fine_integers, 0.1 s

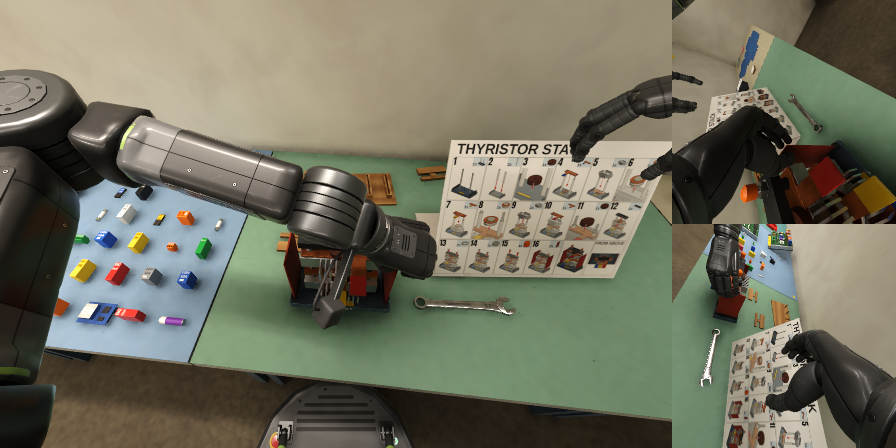R 407 -401 318, 0 0 -100, 50 87 0, 70, tips 15 4 124, 21 89 125, 4 89 126, -12 89 122, -27 91 108. L 321 -107 166, 36 -7 -93, 21 98 1, 12, tips 15 -33 124, 21 -60 125, 4 -60 125, -13 -60 121, -27 -62 109. Base. Head 0 48. Camera 104 -3 561, 62 0 -79, 0 -100 0
40748,-40107,31822,8079,30353,33,6977,1496,433,12434,2096,8905,12536,400,8914,12555,-1241,8949,12169,-2746,9133,10845,32094,-10679,16607,2879,27543,-469,1193,1481,-3279,12440,2111,-5974,12531,393,-5970,12485,-1272,-6042,12135,-2738,-6245,10929,0,0,0,-2,8369

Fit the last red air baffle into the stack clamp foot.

40742,-40110,31827,8080,30352,31,6962,1504,442,12436,2091,8945,12533,406,8892,12556,-1237,8967,12168,-2736,9140,10841,31390,-10776,18704,2877,27540,-472,1197,1457,-3346,12427,2121,-5955,12589,394,-6027,12566,-1271,-6057,12133,-2733,-6333,10929,7,4,4,18,8369
